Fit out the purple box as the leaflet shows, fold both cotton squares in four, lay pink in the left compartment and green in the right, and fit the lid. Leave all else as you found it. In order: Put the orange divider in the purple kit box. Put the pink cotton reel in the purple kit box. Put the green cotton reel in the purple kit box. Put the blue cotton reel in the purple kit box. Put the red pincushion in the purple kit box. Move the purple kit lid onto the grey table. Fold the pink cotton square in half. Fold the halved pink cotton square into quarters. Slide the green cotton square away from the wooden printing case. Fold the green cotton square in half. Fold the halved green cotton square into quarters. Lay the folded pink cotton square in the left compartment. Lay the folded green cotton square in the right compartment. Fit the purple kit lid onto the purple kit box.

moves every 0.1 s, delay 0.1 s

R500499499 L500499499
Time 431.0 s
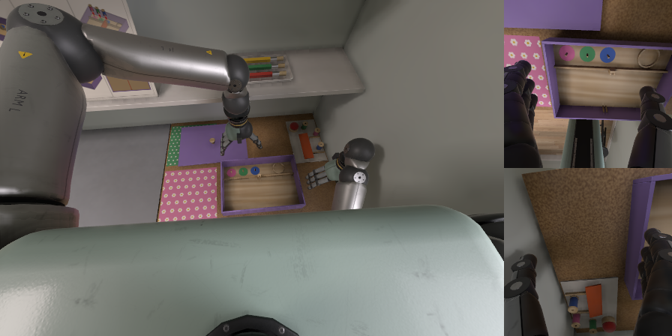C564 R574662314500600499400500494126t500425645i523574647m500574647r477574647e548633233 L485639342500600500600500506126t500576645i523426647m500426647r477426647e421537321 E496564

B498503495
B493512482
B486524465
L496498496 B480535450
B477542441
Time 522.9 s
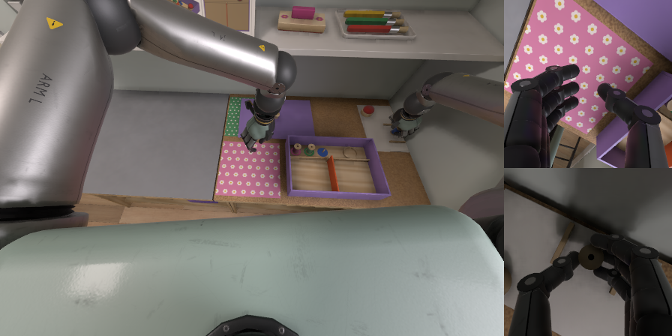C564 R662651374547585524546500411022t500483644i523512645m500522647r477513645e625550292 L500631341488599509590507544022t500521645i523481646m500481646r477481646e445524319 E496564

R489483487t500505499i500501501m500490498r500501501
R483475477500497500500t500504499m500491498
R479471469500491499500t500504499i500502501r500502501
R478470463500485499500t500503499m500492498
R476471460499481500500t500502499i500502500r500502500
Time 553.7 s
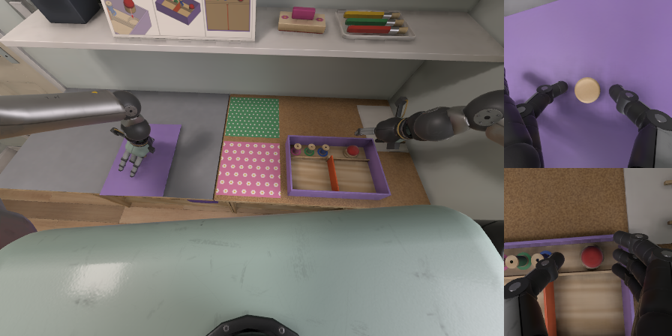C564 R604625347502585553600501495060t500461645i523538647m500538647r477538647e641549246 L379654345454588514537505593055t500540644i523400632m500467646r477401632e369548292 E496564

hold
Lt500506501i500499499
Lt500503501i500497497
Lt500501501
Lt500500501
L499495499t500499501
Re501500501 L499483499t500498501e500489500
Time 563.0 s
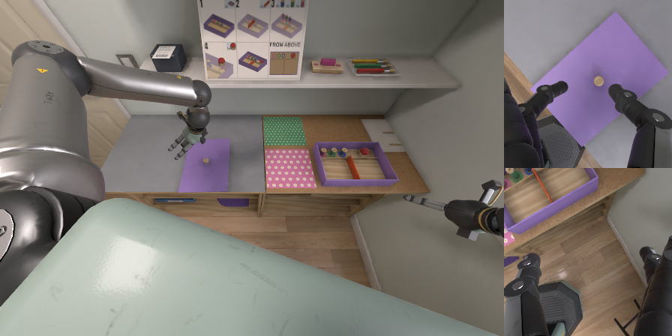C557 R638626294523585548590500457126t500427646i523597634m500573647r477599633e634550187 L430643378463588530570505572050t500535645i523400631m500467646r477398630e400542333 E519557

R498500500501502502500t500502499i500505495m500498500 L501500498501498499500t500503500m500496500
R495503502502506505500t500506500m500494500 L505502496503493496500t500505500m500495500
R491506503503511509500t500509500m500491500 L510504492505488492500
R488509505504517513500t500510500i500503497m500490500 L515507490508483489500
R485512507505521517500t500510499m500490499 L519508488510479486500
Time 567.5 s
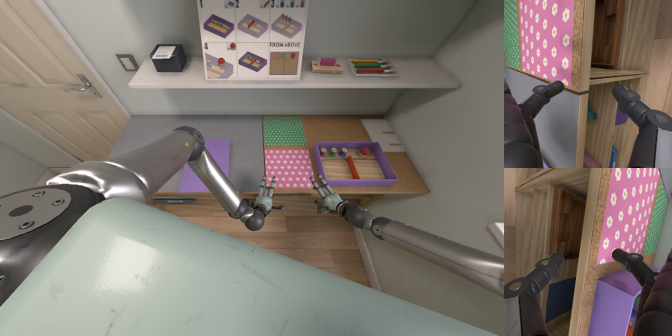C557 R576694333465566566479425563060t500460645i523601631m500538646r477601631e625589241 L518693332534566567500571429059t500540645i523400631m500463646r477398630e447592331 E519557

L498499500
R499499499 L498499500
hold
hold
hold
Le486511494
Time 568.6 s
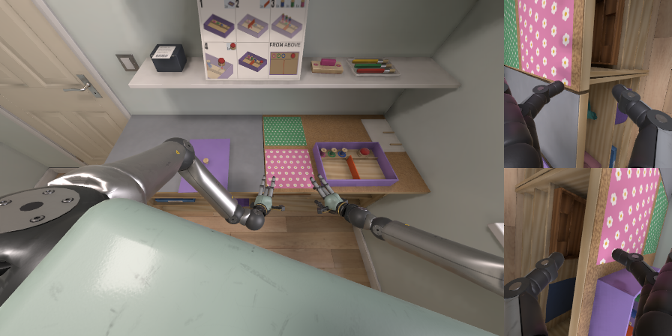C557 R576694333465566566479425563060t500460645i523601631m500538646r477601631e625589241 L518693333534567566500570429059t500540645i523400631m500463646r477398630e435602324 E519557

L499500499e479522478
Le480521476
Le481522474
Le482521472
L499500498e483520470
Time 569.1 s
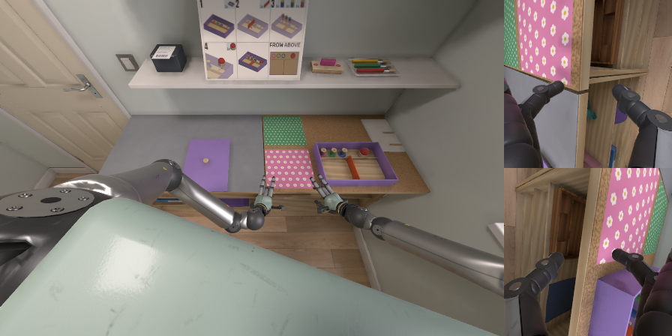C557 R576694333465566566479425563060t500460645i523601631m500538646r477601631e625589241 L518693333534567566500570429059t500540645i523400631m500463646r477398630e427612314 E519557

Le485519468
Le487519467
Le488518465
Le491516464
L500499499500501500500e490520452
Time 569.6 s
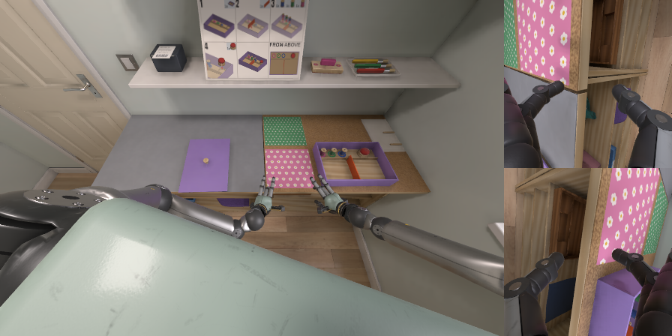C557 R576693333465566566479425563060t500460645i523601631m500538646r477601631e625589241 L518693333534566567500571429059t500540645i523400631m500463646r477398630e419623294 E519557

L497501497e494513465
Le499505487
hold
hold
hold
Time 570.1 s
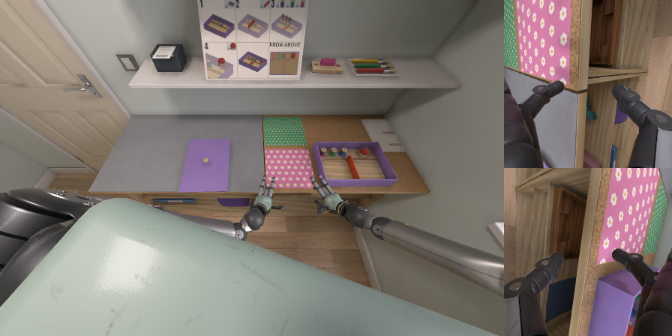C557 R576694333465566566479425563060t500460645i523601631m500538646r477601631e625589241 L518693333534567566500571429059t500540645i523400631m500463646r477398630e417627285 E519557

R500504504t500499500m500502501 L499503506t500501500m500498500
R500508509t500495500m500505501 L500507512t500505500m500495500
R500510512t500492500m500508500 L500509516t500508500m500491500
R500510512t500490500m500509500 L500509516t500510500m500490500
R501510512 L500510516
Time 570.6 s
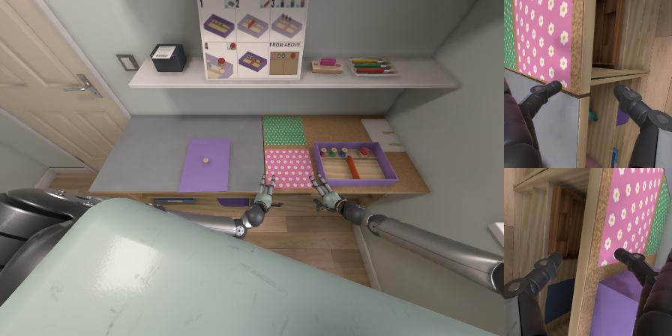C557 R576697338465566566479425563070t500456645i523601631m500543647r477601631e622592245 L518697339534567566500571429070t500544645i523400631m500457646r477398630e418627286 E519557

R501509511 L500509515
R500508507 L500508511
R499507503e494503508 L500507507
R499505501 L500507504
R500504501 L499506503
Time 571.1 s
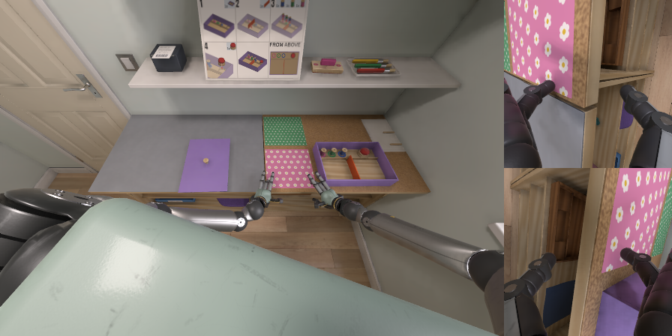C557 R577702342465566566479426563080t500450645i523601631m500548647r477601631e618595249 L519701345534567566500571429081t500550645i523400631m500451646r477398630e420627287 E519557

R499505500 L499506501
R499504500 L498506500m500502501
R499502500 L498505500
L498504501499499500500m500506502
Lm500507502
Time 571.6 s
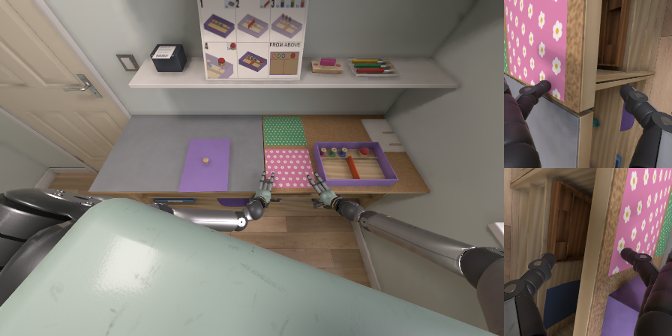C557 R577704343465566567479425563081t500450645i523601631m500549647r477601631e617597250 L519703346535566567500572430086t500550645i523400631m500446645r477398630e422627287 E519557

Lm500508502
Rm500499500 Lm500510502
R499502500 L498501501m500511502e500498505
R499504500 L498500501m500512502
Rm500498500
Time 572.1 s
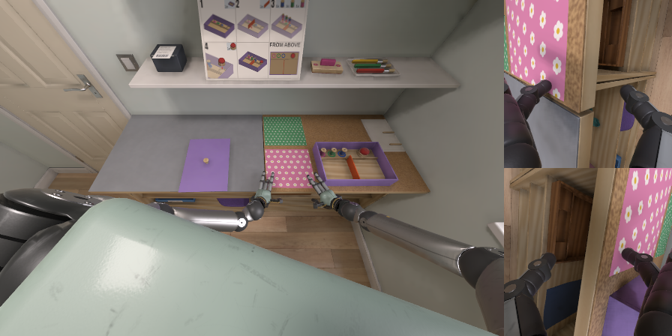C557 R577705343465566567479425563084t500450645i523601631m500551646r477601631e616597250 L519703346534565568501572430084t500550645i523400631m500449647r477398630e422627288 E519557

Lm500511501
Rm500495500 Lm500511501
hold
Rm500494501 Lm500512501
R500497500m500494501 L498501500
R500494501m500493501 L498500500m500512500
R501496504 L498500499
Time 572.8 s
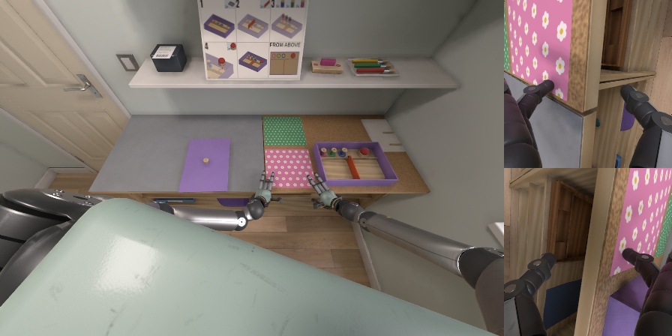C557 R577704343465566567479425563080t500450645i523601631m500548646r477601631e617597250 L519702346534566567501571430081t500550645i523400631m500451647r477398630e421627288 E519557

R502499506 Lm500511500
R501503504 L498503498m500510500
R500505500 L498505497
R499504495m500498501 L498505494
R499503492 L498505491
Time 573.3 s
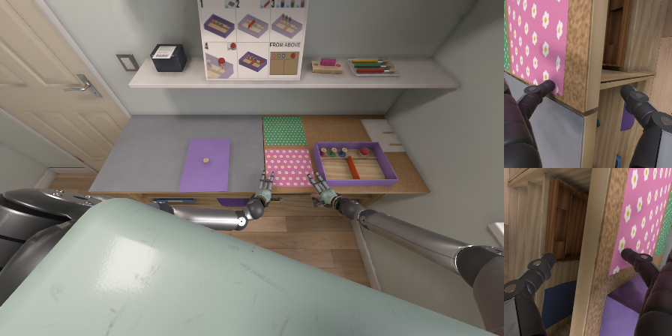C557 R578705344465566567479425563082t500450645i523601631m500550646r477601631e616597251 L519702346534566567501571430082t500551645i523400631m500451647r477398630e421627288 E519557

R499502489 L499504488
R499501487 L499503486
R499501486m500492500 L499502485m500515500
R499501487m500491500 L499502485m500516500
R499501487m500490500 L499502486
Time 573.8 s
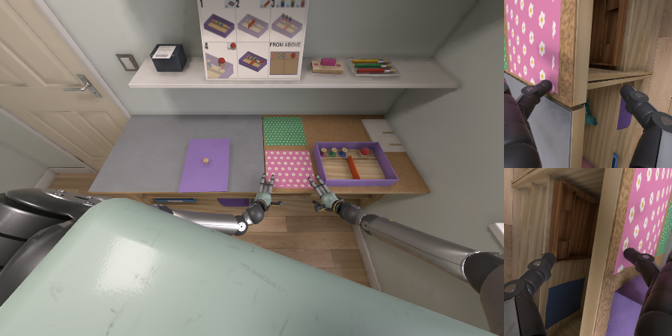C557 R578705339465566567479425563084t500450645i523601631m500552647r477601631e618597247 L519703341534566567501571430084t500550645i523400631m500448647r477398630e421628285 E519557

R499502487 L499502487m500517499
R499502487m500490500 L499502487
R499502487 L499502486m500517499
R500502487m500489500 L499503486m500517500
R499502487m500488500 L499503486
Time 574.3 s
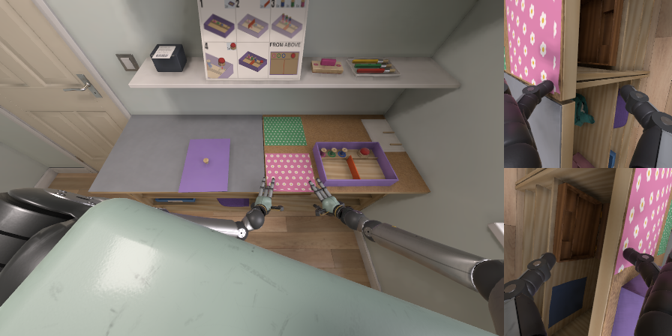C557 R578705333466566567479425563084t500450645i523601631m500551647r477601631e620596243 L519703336534566567501571430083t500550645i523400631m500450646r477398630e421629283 E519557

R499503488 L499503487m500517500
R499502490m500488500 L499502488m500518500
R499496492m500487500e504494500 L499496491e498499502
R499490496 L499490496
R498487507m500491500 L499489508
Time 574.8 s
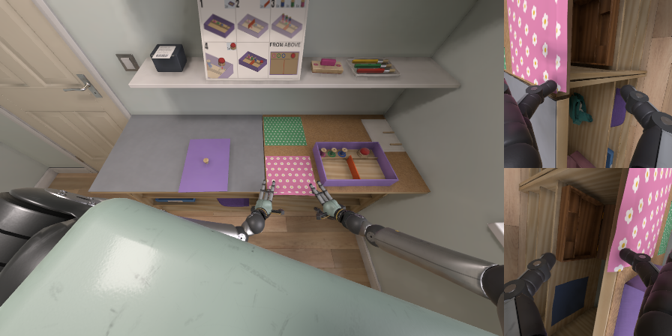C557 R578703330466566567479425563074t500450645i523601631m500541646r477601631e622594242 L519701332534566567500571430072t500550645i523399631m500460647r477398630e420628283 E519557

R495487517m500504500 L500490517m500506499
R495489521m500508500 L499491522m500491500
R495489521m500509500 L499491523m500486500
R495489519 L499492521m500487500
R496490517 L499492518
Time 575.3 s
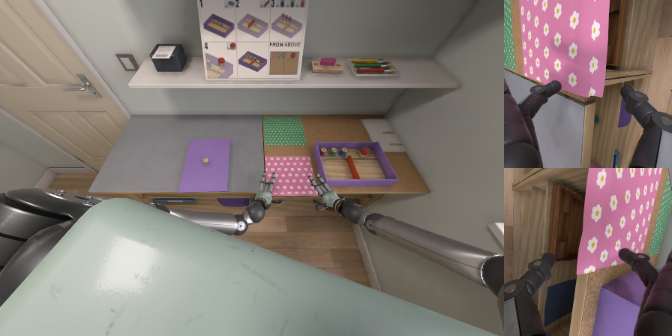C557 R576698340465566566479425563080t500449645i523601631m500547647r477601631e621592246 L519696343534567567500571429078t500551645i523399631m500455646r477398630e419626287 E519557

R498494510 L499495511
Le500497505
R499499499
hold
L500499499
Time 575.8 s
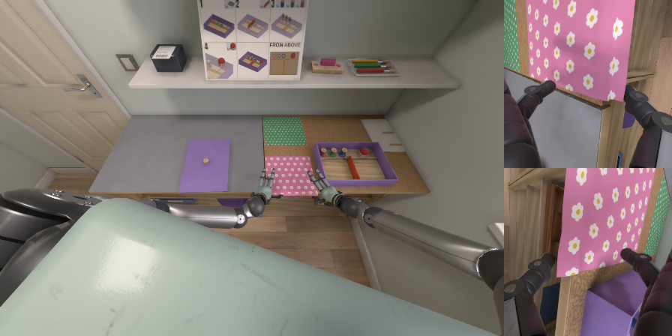C557 R575696343465566566479425563081t500449645i523601631m500548647r477601631e621592248 L519695346534567567500571429081t500551645i523399631m500452646r477398630e418626289 E519557

hold
hold
R500500499 L500499499
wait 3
R500499498t500505500m500496500r500502498 L499499498t500495500i500498498m500504500
R500499497t500506500m500495500 L499499497t500493500m500506500
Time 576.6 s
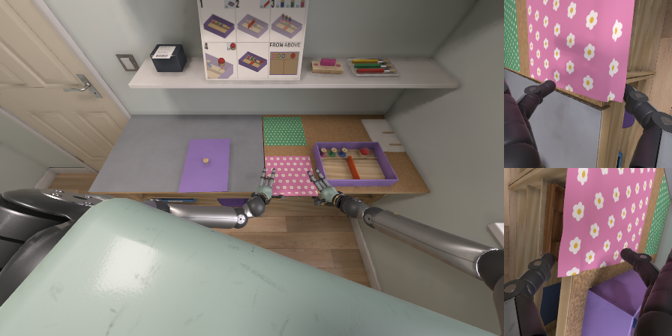C557 R575697343465566566479425563080t500450645i523601631m500548647r477601631e621592248 L519695346534566567500571429080t500550645i523399631m500453646r477398630e419626289 E519557

R500499497m500495500 L499499496t500494500
R500499497m500495500 L500499496t500497500m500506500
R500499497m500495500 L500499497m500505500
R500499497m500495500 L499499497t500499500m500505500
R500499497t500502500m500495500 L499500496t500495500m500505500
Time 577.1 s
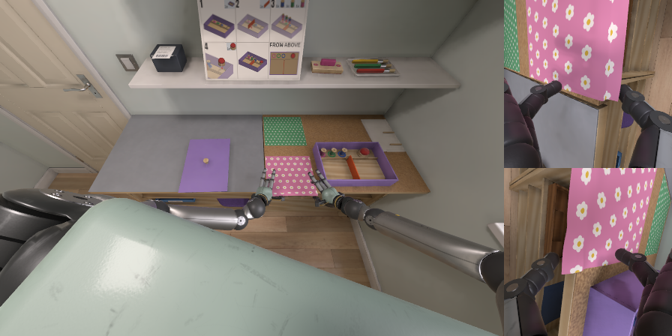C557 R576697342465566566479425563068t500455645i523601631m500540646r477600631e621592247 L519695344534567567500571429066t500545645i523400632m500461646r477398630e418626288 E519557

R500499496t500504500m500495500 L499500496m500505500
R500499496m500495500 L499499496t500495500m500505500
R500499497t500504500m500495500 L499499497t500495500m500505500
R501499497t500505500m500495500 L499499497t500495500m500504500
R501499497m500495500 L499499497t500495500m500504500
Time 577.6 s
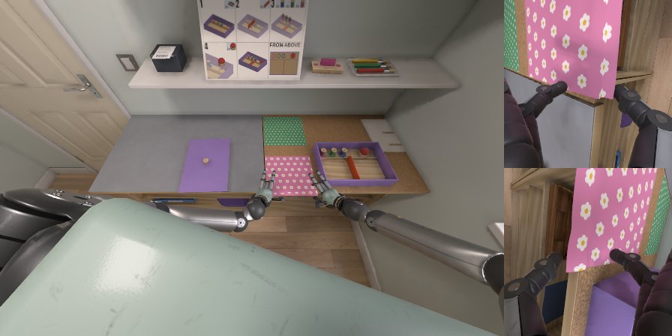C557 R576697340465566566479426563056t500459645i523601631m500533647r477600631e622592246 L519695343534567567500571429053t500538645i523400632m500468646r477398630e418626288 E519557

R500499497t500505500m500495500 L499499496t500495500m500504500
R500499497t500505500m500495500 L499499496t500495500m500504500
R500499497t500505500m500495500 L500500496t500495500m500504500
R500499497t500505500m500495500 L500500497t500495500m500504500
R500500497t500506500m500495500 L499500497t500495500m500504500
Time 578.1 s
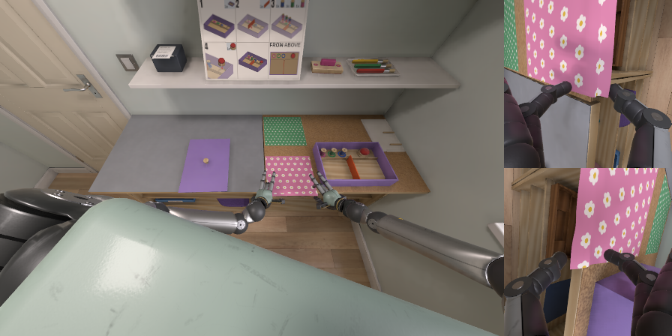C557 R577697339465566566479425563043t500466645i523601631m500526647r477600631e623591245 L519695341534567567500571429041t500532645i523400632m500473646r477398630e419626287 E519557

R500500497t500506500m500495500 L499499496t500495500m500504500
R500499497t500506500m500495500 L499499496t500495500m500504500
R500499497t500506500m500495500 L500499497t500495500m500504500
R500500497t500506500m500495500 L500500497t500495500m500504500
R500500497t500506500m500495500 L499500496t500495500m500504500
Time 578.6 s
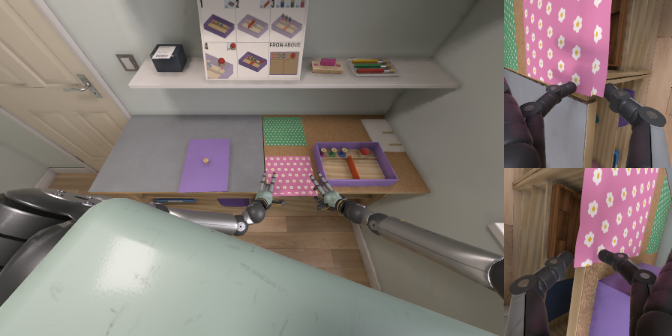C557 R577697337465566566479425563027t500474645i523601631m500519647r477600631e623591244 L519695340534567567500571429028t500525645i523400632m500479646r477398630e419627286 E519557

R500500497t500506500m500495500 L499500496t500495500m500504500
R500500496t500506500m500495500 L499499497t500495500m500504500
R500500496t500506500m500495500 L499499497t500495500m500504500
R500500497t500506500m500495500 L499500497t500495500m500504500
R500499498t500506500m500495500 L499500497t500495500m500504500
